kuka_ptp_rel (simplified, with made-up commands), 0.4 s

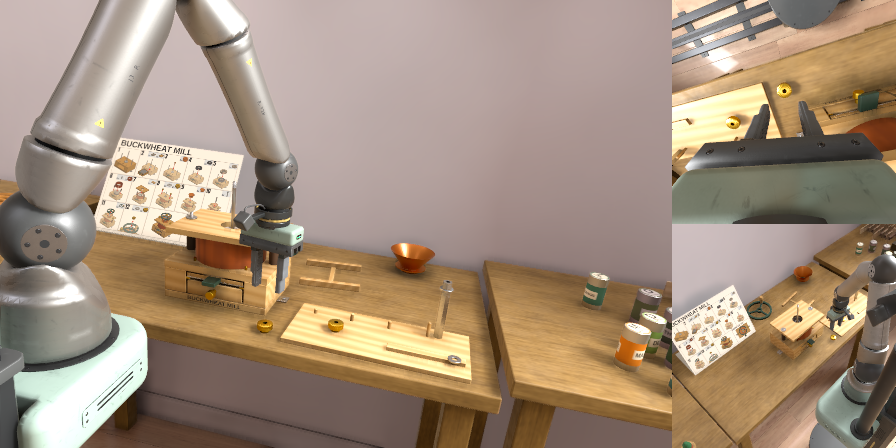R joints 51 18 17 132 -9 32 -15, 335 -214 106, 0 1 -100, 20 98 0, 41. Torso joints 517. Base. Camera -475 -470 499, 94 16 -30, 20 -98 10

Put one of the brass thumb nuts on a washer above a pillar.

PTP_REL {A1 -3.37, A2 7.47, A3 -3.74, A4 0.79, A5 -4.30, A6 -8.19, A7 3.82}
SET_torso({t1 -1.0})
